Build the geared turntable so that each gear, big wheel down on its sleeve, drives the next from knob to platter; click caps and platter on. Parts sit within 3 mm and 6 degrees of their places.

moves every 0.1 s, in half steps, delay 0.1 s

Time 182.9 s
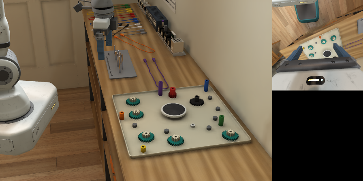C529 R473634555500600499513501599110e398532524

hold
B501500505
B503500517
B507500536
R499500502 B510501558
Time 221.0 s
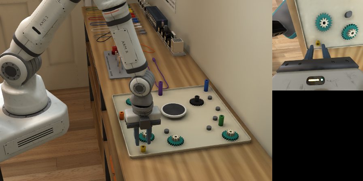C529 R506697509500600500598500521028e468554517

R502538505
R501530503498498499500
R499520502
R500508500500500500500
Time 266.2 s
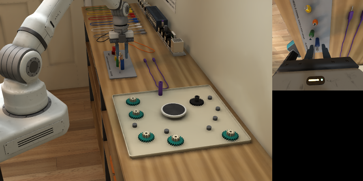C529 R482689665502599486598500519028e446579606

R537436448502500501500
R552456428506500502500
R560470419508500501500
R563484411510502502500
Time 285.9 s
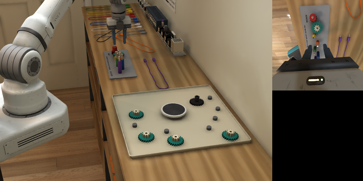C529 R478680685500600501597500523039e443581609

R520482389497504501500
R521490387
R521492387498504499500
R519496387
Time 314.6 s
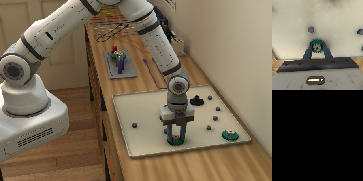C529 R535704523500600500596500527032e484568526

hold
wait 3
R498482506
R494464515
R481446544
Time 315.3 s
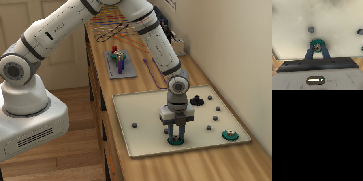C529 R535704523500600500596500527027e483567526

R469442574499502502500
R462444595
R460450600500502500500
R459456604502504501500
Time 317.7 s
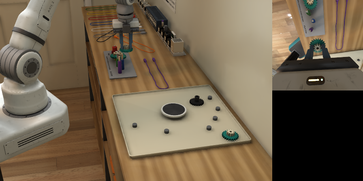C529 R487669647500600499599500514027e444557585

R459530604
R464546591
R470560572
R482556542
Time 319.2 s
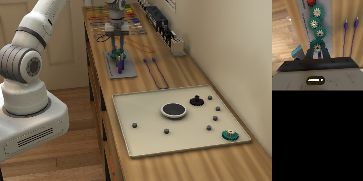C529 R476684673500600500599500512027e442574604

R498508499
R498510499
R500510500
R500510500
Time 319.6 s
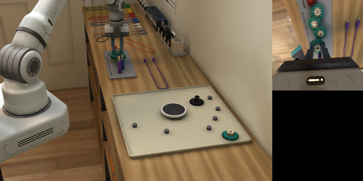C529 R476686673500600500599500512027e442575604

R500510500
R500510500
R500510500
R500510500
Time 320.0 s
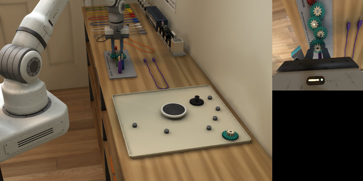C529 R476688673500600500599500512027e443576605

R500510500
R500510500
R500510500
R500510500
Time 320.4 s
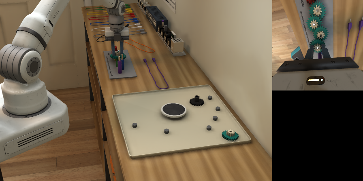C529 R476690673500600500599500512027e443577606

R500510500
R500510500
R500508500
hold
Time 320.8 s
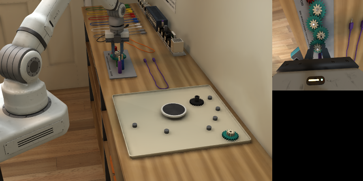C529 R476693673500600500599500512027e443578607

hold
R500500500500502500515
R500500500500502500512
hold
hold
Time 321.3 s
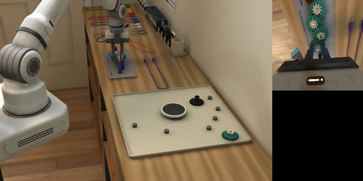C529 R476693673500600500599500511029e444579607

hold
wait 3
R500482500
R501464498
R505448487
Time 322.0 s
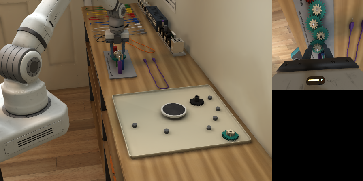C529 R476692673500600500599500511039e443578606

R513444473
R532444449
R551454424
R565466408500502500500
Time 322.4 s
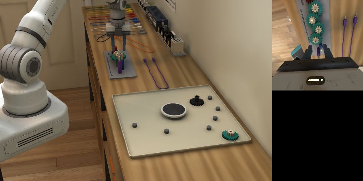C529 R479681668500600500599500511039e443570600

R567476407500504500500
R567484407498506499500
R568488405498506499500
R570492406498506499500
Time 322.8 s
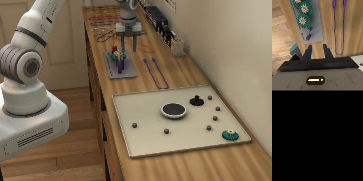C529 R492676649500600501600500508039e448562589

R570496406500506500500
R570500406
R570500406498504499500
R570500406498506499500
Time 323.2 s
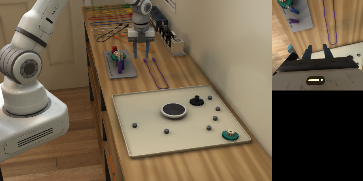C529 R506675630499600501600501505039e455559579

R570502406498506499500
R570506406500506500500
R570508406500506500500
R571508408498506499500
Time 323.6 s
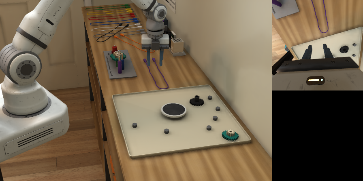C529 R520676611499600500600501501039e462558570

R571508408498504499500
R571510408499504497500
R572510406501506498500
R571512408500506500500
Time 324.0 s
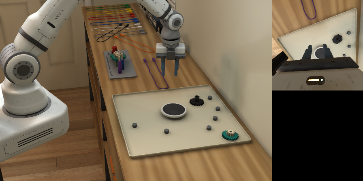C529 R535677592500600500600500497039e470561561

R573512409500506500500
R573516409498504499500
R573516409498504499500
R571518408498506499500
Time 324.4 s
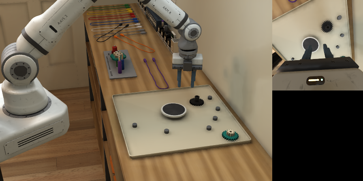C529 R549680574499600500600501493039e479566552

R570520410500506500500
R572522411501506498500
R572524411
R571526413499504497500
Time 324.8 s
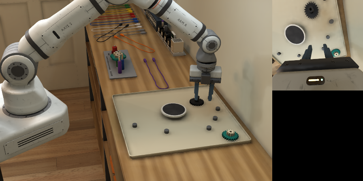C529 R564684555499600501599501490039e488575543

R570530415
R566536421
R559540431
R541536454
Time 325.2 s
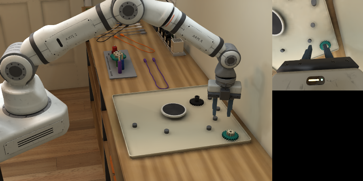C529 R578690538500600500599500488039e497588534

R523528477
R509516493
hold
hold
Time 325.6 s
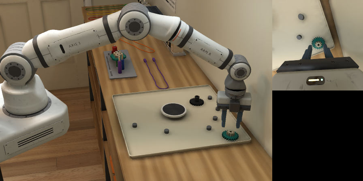C529 R584696532500600500599500488039e501597531

hold
hold
hold
R501510498
R502520496
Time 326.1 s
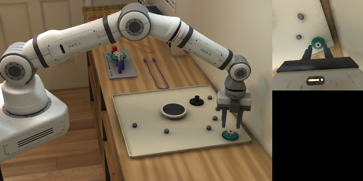C529 R584697532500600500599500488039e501597531

R504530495
R503532497500502500500
R501528498
R500516500
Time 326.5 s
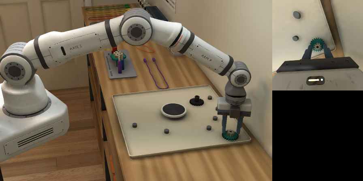C529 R585702531500600500599500487039e502601531

R500506500
hold
R500500500500500500480
hold
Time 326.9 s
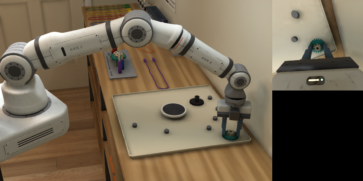C529 R585704531500600500599500487039e502603531

hold
hold
hold
hold
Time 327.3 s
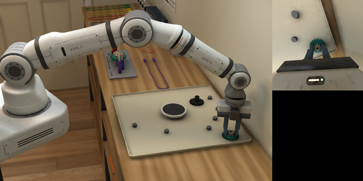C529 R585704531500600500599500487027e502603531

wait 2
R496484500
R489466506
R471444527
R451434551
R435436572499498502500
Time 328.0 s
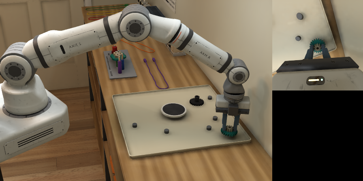C529 R582698533500600500599500487027e500596532

R427446582499496502500
R424458588501494503500
R424464589
R424468589502496501500
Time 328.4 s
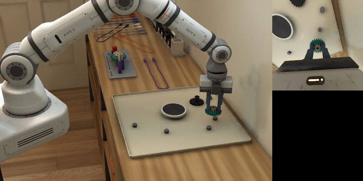C529 R568687549500600500599500489027e491578540

R423472591500496500500
R422474593500494500500
R424476594499494502500
R426478595501494503500
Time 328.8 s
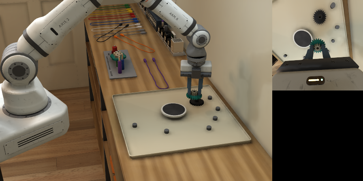C529 R553681567501600500600499493027e480567549

R426482595
R424484594502496501500
R423484596500494500500
R425484596500494500500
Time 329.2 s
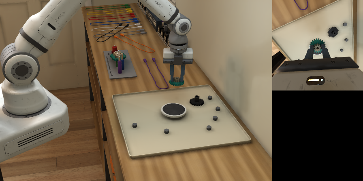C529 R537677587500600500600500496027e471561558

R427488597500496500500
R427490597502496501500
R427490597502494501500
R427490597502494501500
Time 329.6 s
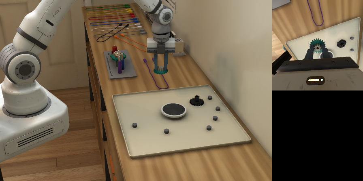C529 R522675606500600500600500499027e462557567

R427492597499494502500
R428496600
R430498601502496501500
R428500600502494501500
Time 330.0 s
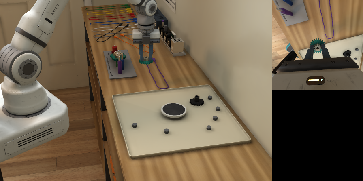C529 R508673626500600499600500503027e455557577

R429502598502494501500
R430506601
R432510600502496501500
R436518595
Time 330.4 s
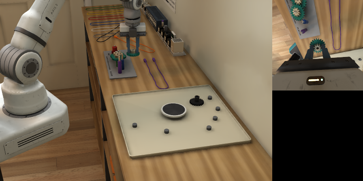C529 R493674647500600500600500506027e449561587

R445526585
R464530561500500500500
R482526534
R495516511
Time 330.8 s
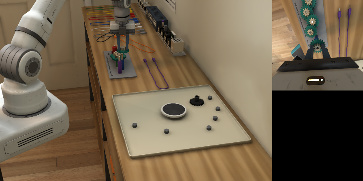C529 R483679664500600500600500508027e445568597

hold
hold
hold
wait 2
R498500499
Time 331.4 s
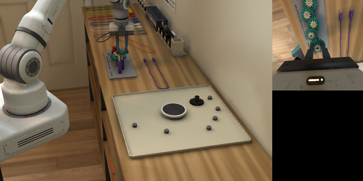C529 R482681665500600500600500508027e445569599

R498502499
R498504499
R498508499500498500500
R498510499
R498510499
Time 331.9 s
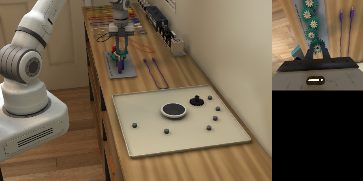C529 R482682665500600500600500508027e445570599

R500510500
R500510500
R500510500
R501510498
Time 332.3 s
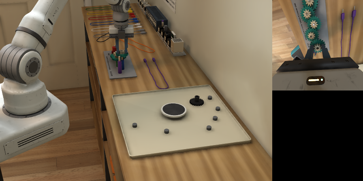C529 R482684665500600500600500509027e445571600

R500510500
R500510500
R500510500
R500510500
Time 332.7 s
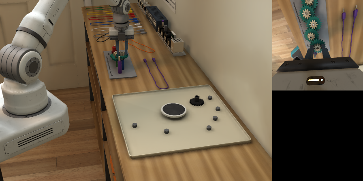C529 R482686665500600500600500509027e445572600

R500510500
R500510500
R500510500
R500510500
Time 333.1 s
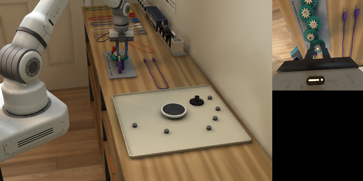C529 R482688665500600500600500509027e446573601

R500508500
hold
hold
hold
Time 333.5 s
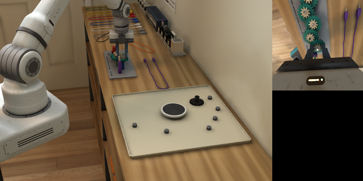C529 R482690665500600500600500509027e446574602

R500500500500500500515
R500500500500500500512
hold
hold
hold
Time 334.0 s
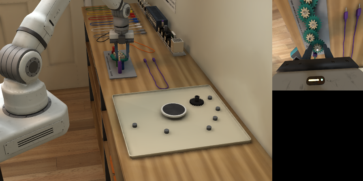C529 R482690665500600500600500509039e446574602

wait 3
R498482499
R502464496
R516450483
R536450465500500500491
R558460444
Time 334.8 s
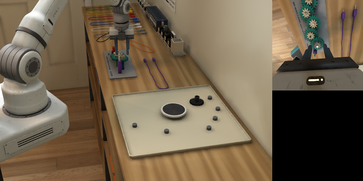C529 R483684664500600500600500509039e446571599

R573474429
R583486422500498500500
R585494421500496500500
R586498419
